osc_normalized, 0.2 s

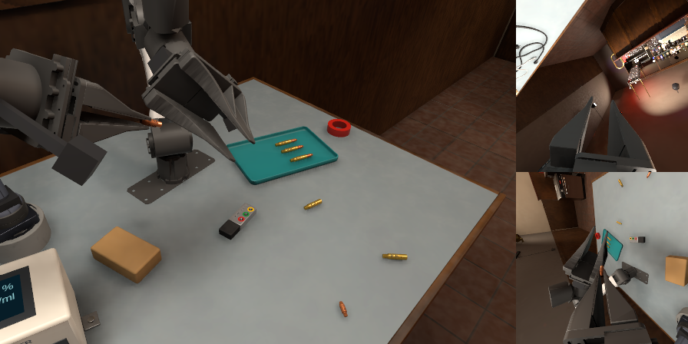R 288 84 321, 2 86 -50, 10 -50 -86, 6. L 337 184 264, 89 -41 -19, 42 58 69, 30. Camera 584 -111 527, -46 64 -62, 79 62 5

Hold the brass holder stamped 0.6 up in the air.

[-0.008, -0.022, 0.003, -0.005, 0.005, 0.000, 0.95, 0.211, 0.097, -0.107, -0.153, 0.245, 0.267, 0.19]
